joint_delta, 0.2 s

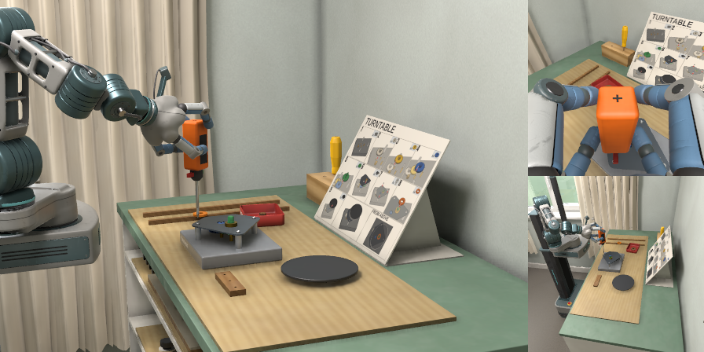R joints 119 -74 -2 133 -68 14 92, 379 -120 279, 73 54 -42, 20 -75 -63, 57, tips 0 -37 156, 40 0 157, 0 39 157, -38 0 156. Torso joints 581. Base. Camera -41 -1891 578, 30 93 -21, 95 -32 -2

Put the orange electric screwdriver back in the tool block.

R475482461494528488556485t500518494i470500488m500470487r529502488 B500500500
